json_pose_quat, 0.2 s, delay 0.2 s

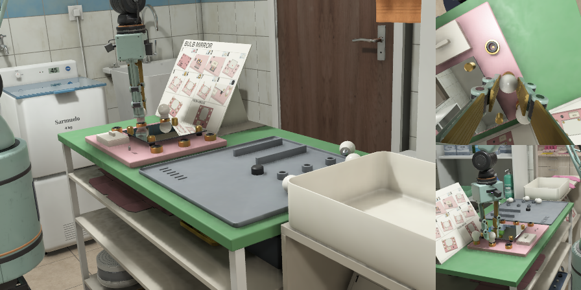R 515 23 83, 0 0 -100, 56 83 0, 37. Base. Camera -170 -1557 430, 50 82 -27, 84 -54 -7
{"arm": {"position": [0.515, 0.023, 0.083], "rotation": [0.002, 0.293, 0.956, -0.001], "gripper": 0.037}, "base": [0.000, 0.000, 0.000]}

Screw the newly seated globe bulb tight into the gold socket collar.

{"arm": {"position": [0.514, 0.024, 0.082], "rotation": [0.001, 0.594, 0.804, -0.002], "gripper": 0.029}}
